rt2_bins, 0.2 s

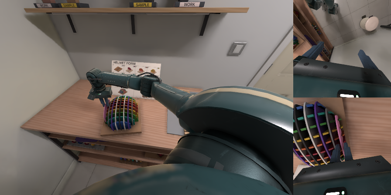R 605 -203 127, 0 -1 -100, 64 77 -1, 13. L 271 330 458, 1 0 -100, 0 100 0, 110. Base. Head -45 41. Camera 89 -60 586, 54 -54 -65, -71 -71 0

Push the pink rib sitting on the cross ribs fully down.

0 128 128 143 128 128 128 224 128 128 128 128 128 128 0 128 128 128 128 128
